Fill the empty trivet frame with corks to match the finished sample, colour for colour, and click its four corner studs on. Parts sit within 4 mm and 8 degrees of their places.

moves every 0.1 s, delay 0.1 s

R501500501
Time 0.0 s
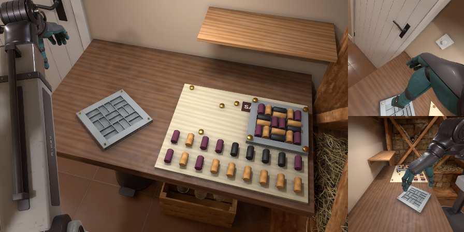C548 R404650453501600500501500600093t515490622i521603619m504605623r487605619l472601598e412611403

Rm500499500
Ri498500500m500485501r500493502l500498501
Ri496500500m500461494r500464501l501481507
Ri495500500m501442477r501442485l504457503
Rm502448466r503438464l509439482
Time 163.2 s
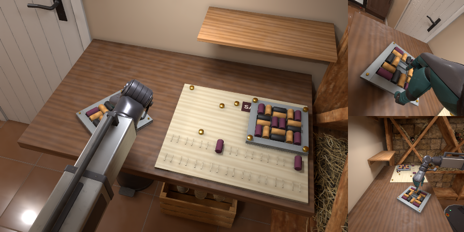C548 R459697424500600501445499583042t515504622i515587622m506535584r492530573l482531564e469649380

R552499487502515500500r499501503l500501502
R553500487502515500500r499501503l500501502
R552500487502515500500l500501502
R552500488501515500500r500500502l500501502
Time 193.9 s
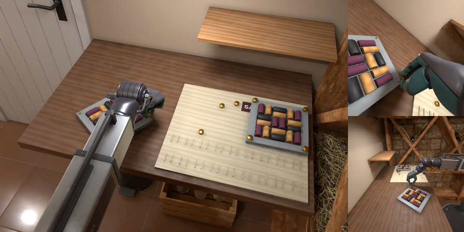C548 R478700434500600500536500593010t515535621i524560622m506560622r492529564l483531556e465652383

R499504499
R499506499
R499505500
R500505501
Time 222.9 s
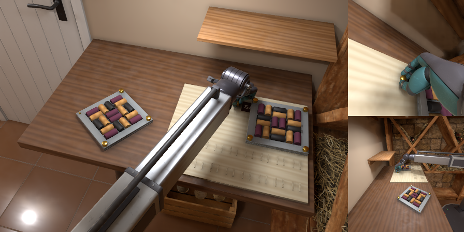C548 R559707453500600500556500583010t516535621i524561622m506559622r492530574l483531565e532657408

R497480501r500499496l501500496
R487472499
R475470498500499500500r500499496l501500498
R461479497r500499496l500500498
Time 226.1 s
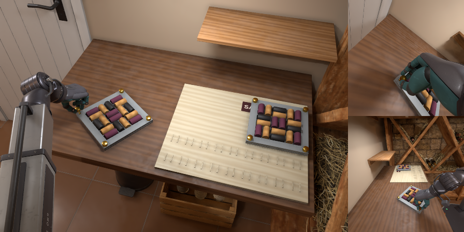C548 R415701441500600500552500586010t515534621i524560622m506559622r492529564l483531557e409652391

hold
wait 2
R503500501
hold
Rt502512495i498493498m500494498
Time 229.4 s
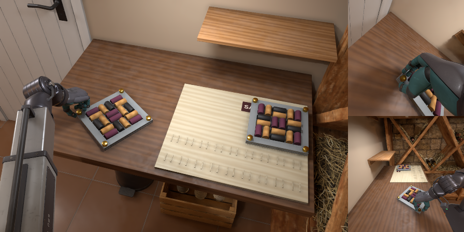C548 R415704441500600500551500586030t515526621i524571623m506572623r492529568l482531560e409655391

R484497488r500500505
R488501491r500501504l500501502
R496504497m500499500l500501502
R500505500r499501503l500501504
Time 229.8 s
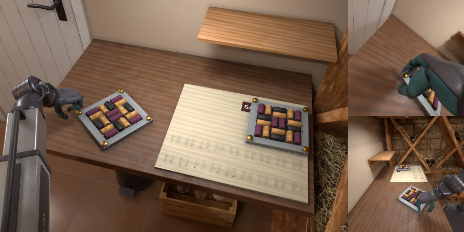C548 R410701437500600500552500586038t515521622i524574623m507575623r492530575l482532566e405653387

R501504500l500500504
R501504500l500500502
Rl500500501
hold
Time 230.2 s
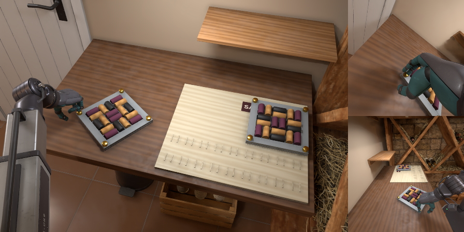C548 R410702437500600501551499586038t515521622i524574623m507574622r491531578l482532570e405654387

hold
R501491500t500497500i500503500m499503501
R501478500t500493500i500507500m499507501
R501464497t500490500i500510500m500510500
R502456492t500489500i500511500m500511500
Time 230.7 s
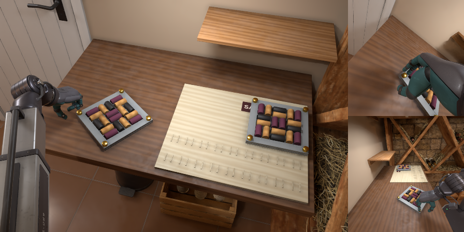C548 R410698437500600500552500586043t515519622i524577623m506577623r491531578l482532570e405650387

R503457481t500490500i500510500m501510500
R505463471m500506500
R506473462
R507482457
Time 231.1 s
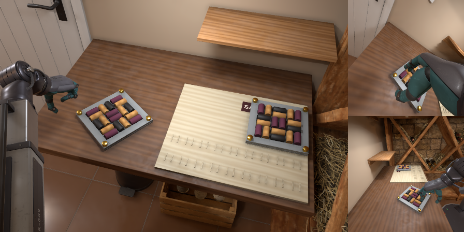C548 R411681429500600500552500586068t514507622i524589623m506589623r491531578l482532570e406636380

R507491462
R505497472
R503500486
hold
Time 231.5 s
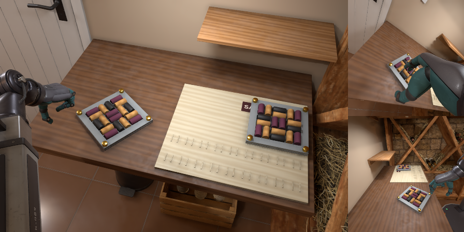C548 R413675414500600501552500586069t514506622i524590623m506590623r491531578l482532570e408632364

hold
hold
hold
hold
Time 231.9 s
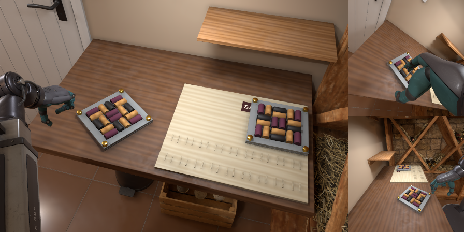C548 R413676412500600500552500586069t514506622i524590623m506590623r491531578l482532570e408632363

hold
hold
hold
hold
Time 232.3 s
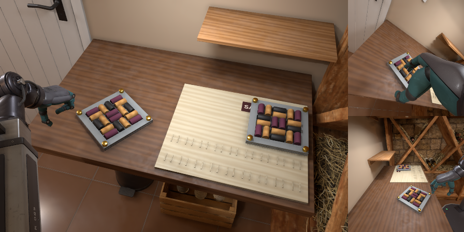C548 R413676412500600500552500586069t514506622i524590623m506590623r491531578l482532570e408632363

hold
hold
hold
hold
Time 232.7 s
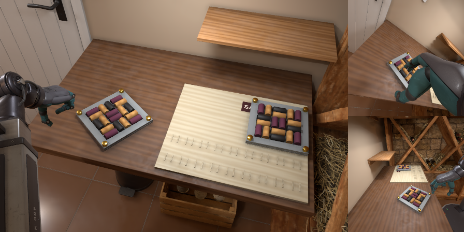C548 R413676412500600500552500586069t514506622i524590623m506590623r491531578l482532570e408632363

done
